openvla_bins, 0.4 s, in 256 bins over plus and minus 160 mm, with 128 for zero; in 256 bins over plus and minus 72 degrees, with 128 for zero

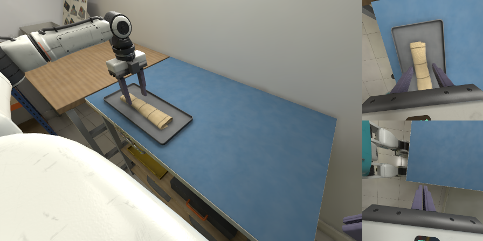R 296 182 259, -6 66 75, 65 -55 53, 5. L -183 -98 630, 0 70 72, 66 -54 52, 65. Base. Camera 1230, 0 -70 -72

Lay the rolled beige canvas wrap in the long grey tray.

128 128 128 128 128 128 14 126 109 67 128 128 128 130 128 128 128
